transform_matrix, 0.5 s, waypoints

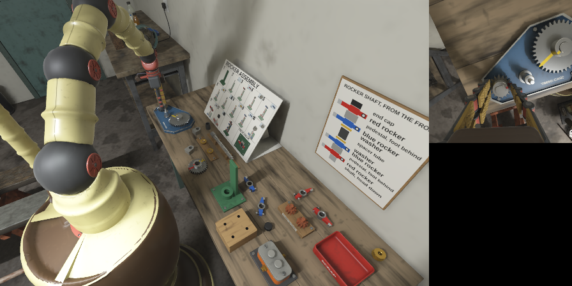R 544 498 52, 0 0 -100, -56 -83 0, 47. Base. Camera 59 -480 750, 46 54 -70, 71 -70 -7
matrix: 0.827 -0.562 -0.004 0.544 -0.562 -0.827 -0.002 0.498 -0.002 0.004 -1.000 0.052; gripper: 0.047
base: 0.000 0.000 0.000

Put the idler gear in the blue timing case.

matrix: 0.837 -0.547 0.004 0.543 -0.547 -0.837 0.028 0.498 -0.012 -0.025 -1.000 0.072; gripper: 0.046
